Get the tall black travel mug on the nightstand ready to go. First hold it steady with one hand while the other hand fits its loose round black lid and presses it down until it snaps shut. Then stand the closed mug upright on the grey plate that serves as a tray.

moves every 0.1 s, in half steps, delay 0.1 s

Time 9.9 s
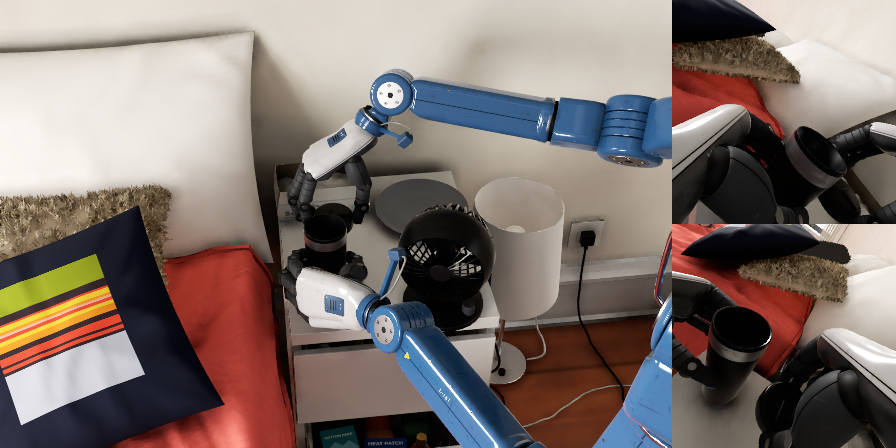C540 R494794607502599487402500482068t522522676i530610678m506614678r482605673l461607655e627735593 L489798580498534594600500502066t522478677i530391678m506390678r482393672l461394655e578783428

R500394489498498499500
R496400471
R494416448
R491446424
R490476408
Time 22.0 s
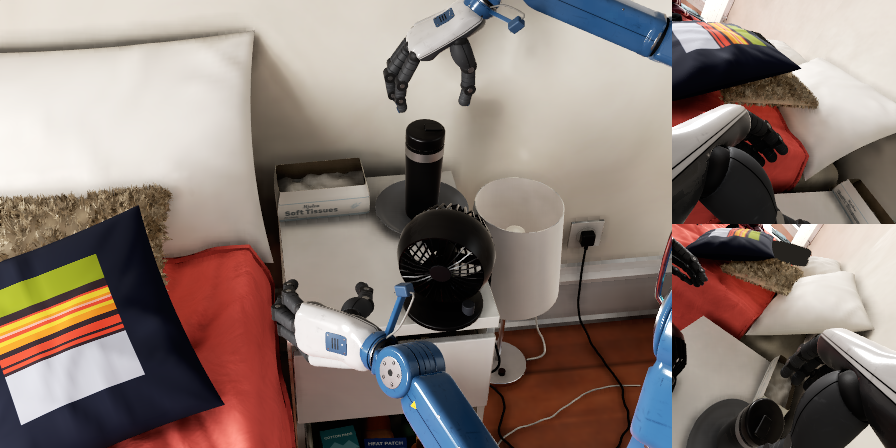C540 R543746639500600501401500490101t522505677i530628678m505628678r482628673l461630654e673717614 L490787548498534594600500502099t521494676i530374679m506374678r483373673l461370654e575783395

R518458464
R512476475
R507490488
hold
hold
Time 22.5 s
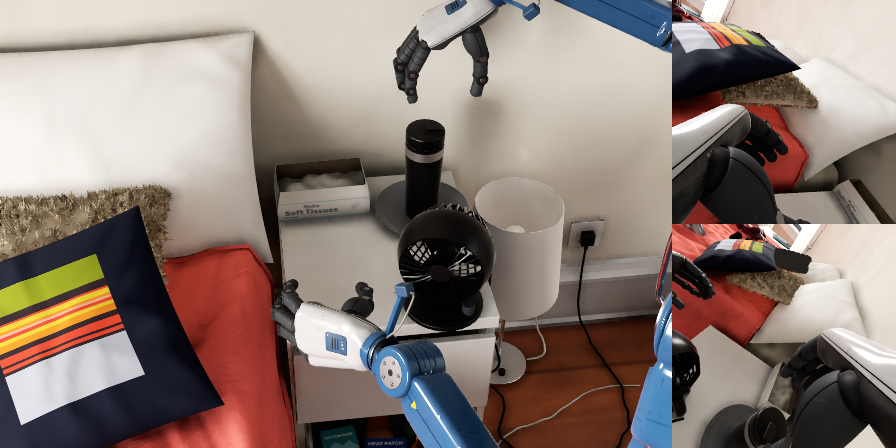C540 R546740634500600500401500490101t522505677i530628678m505628678r482628673l461629654e676715615 L490787548498534594600500502099t521494676i530374679m506374678r483373673l461370654e575783395

hold
R500496496
hold
hold
hold
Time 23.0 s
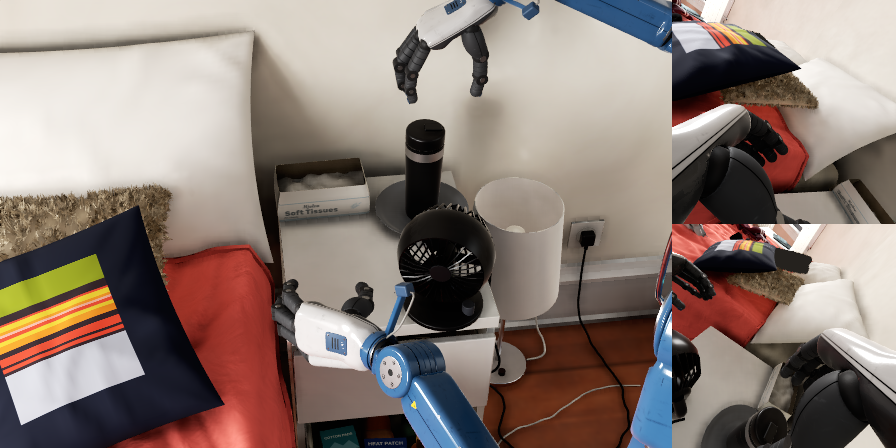C540 R546740634500600500401500489101t522505677i530628678m505628678r482628673l461629654e676715615 L490787548498534594600500502099t521494676i530374679m506374678r483373673l461370654e575783395

hold
hold
hold
hold
hold
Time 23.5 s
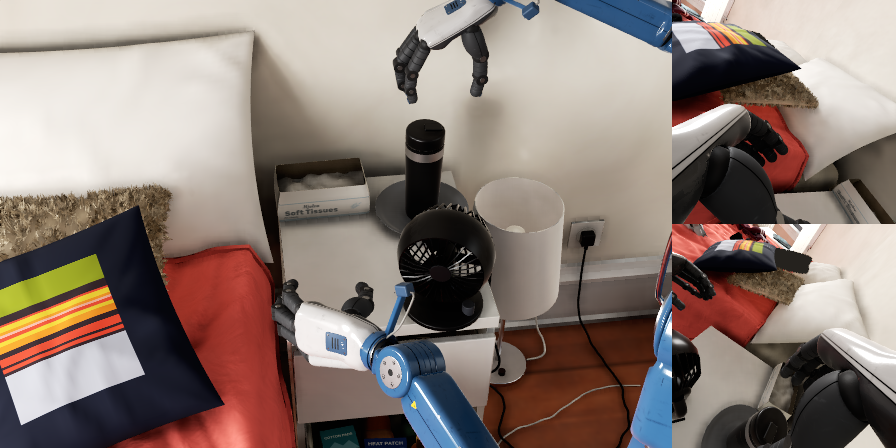C540 R546740634500600500401500489101t522505677i530628678m505628678r482628673l461629654e676715615 L490787548498534594600500502099t521494676i530374679m506374678r483373673l461370654e575783395

done
